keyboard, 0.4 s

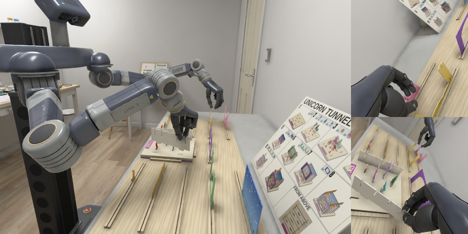R 23 276 677, 3 100 5, 53 -6 85, 0, tips 15 40 124, 24 53 125, 6 52 125, -10 42 56, -22 41 51. L 207 264 1074, 4 100 -5, -76 6 64, 13, tips 15 -33 124, 23 -61 125, 7 -61 125, -10 -40 66, -21 -39 60. Base. Camera 1197, 0 29 96, 100 -1 0

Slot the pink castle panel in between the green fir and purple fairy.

R> w33 q13 L> d44 r4 w54 q15
